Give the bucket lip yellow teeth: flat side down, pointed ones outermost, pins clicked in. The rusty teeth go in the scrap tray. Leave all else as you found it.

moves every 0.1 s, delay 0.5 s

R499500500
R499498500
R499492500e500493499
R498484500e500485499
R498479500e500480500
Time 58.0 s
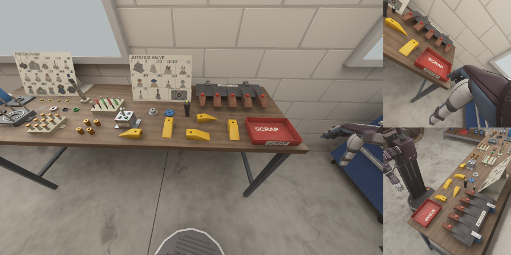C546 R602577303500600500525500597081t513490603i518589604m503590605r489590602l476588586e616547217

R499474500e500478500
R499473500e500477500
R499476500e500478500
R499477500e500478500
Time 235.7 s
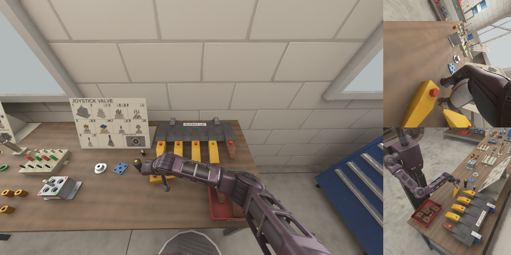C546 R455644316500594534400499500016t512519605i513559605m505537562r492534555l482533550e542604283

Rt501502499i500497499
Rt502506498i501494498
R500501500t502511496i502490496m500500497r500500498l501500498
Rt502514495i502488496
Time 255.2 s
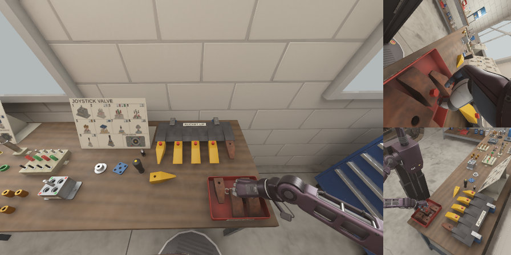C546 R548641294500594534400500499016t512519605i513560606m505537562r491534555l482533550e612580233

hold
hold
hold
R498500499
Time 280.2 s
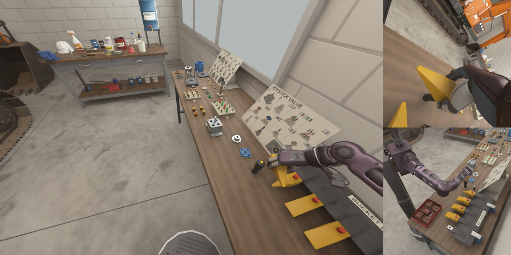C546 R587621311506597521404500527037t510514604i522563605m507564606r491536547l482535543e614571233

hold
B500500497
Rt507543481i497478493 B499501490
B497501478
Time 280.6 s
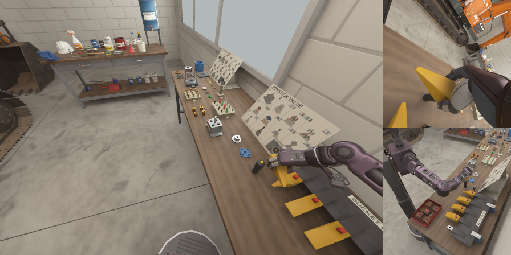C546 R587621311506598521404500527037t510514604i522563605m507564606r491536547l482535543e614571233

B495502466
B494503456
B493504447
B492504438
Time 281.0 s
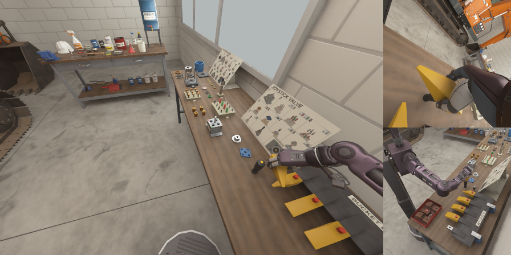C546 R587621311506597521404500527038t512514604i521563605m507564606r491536547l482535543e614571232

B492505432
Rm498478491 B491505427
B490505424
B490505423
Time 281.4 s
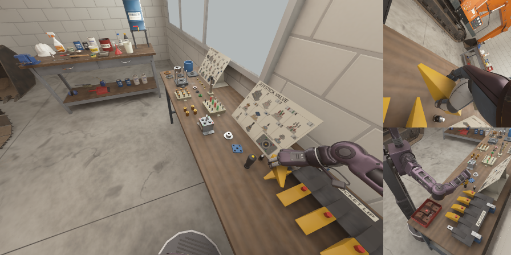C546 R587621311506597521404500527038t515513605i521564605m507563605r491536547l482535543e614571232

B491506423
B491506425
B491505429
B491504435
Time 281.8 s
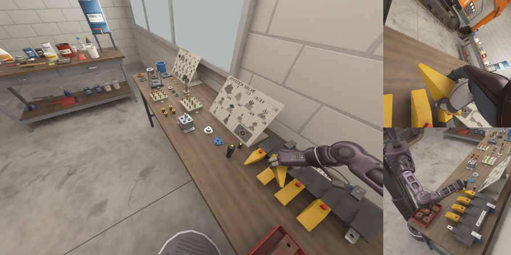C546 R587621311506597521404500527038t515513605i520564605m507563605r491536547l482535543e614571228

B492504441
B494504449
B495503459
Rt502543481 B496502470
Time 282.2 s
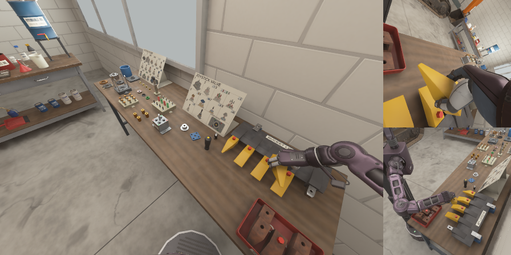C546 R587621311506597521404500527038t515513605i520564605m506563605r491536547l482535543e614571233

B498501481
hold
hold
hold
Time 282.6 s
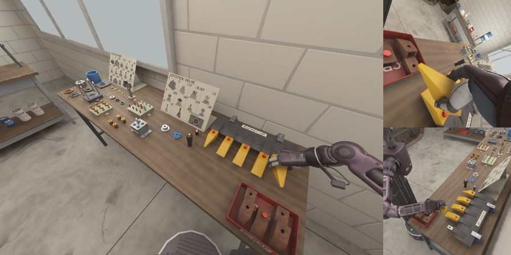C546 R587621311506597522404500527038t515513605i520564605m506563605r491536547l482535543e614571233

hold
hold
hold
R500498501499505500500
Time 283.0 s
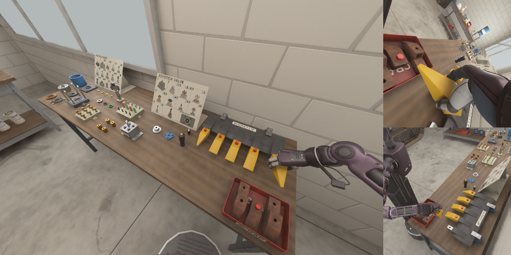C546 R587621311506597522404500527038t514513605i520563605m506563605r491536547l482535543e614571233

R503500505497510501500
R505502507497513501500
R506502509497515501500
R505504508496516502500
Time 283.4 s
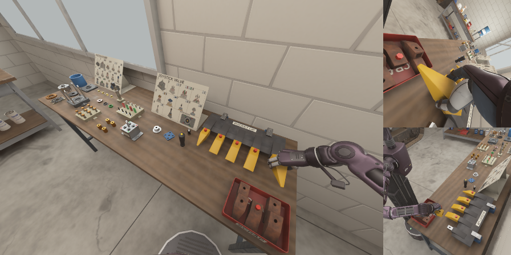C546 R587621311506597521404500527038t514513605i520563605m506564605r491536547l482535543e614571233

R505507508496515502500
R505517507497514502500
R505527507498513502500
R503537504498509501500
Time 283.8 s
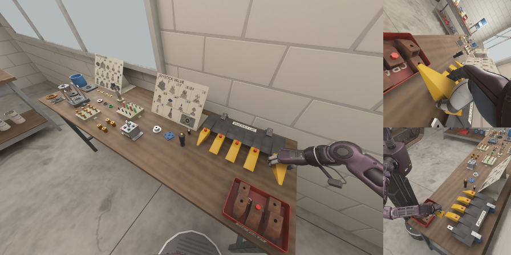C546 R589622313507598517408500539038t514513604i520563605m506564605r491536547l482535543e614572233

R500540502499505500500
R499533500
R499523499
R498510498
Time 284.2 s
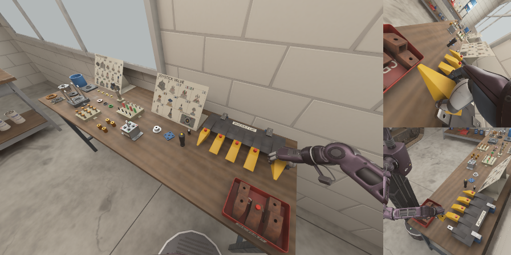C546 R592628317507599510419500559038t513513604i520563605m506564605r491536547l482535543e613574235

R498501498
hold
hold
hold
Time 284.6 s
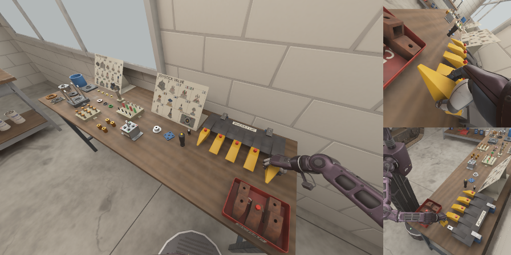C546 R593645318507600507425500566038t513513604i520563605m506564605r491536547l482535543e610581238

hold
R498496500
R498495500
hold
R499496499
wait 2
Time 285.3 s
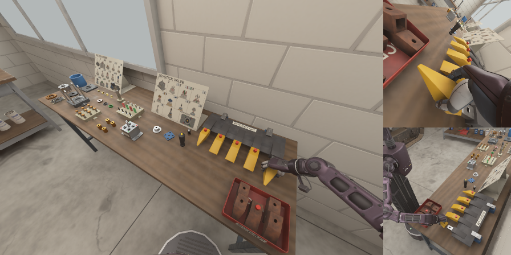C546 R593648318507599508425500566038t513513604i520563605m506564605r491536547l482535543e609583239

R500497503500501499500
R501497507501502499500t505543481
R502496508
R502495507
R501496505
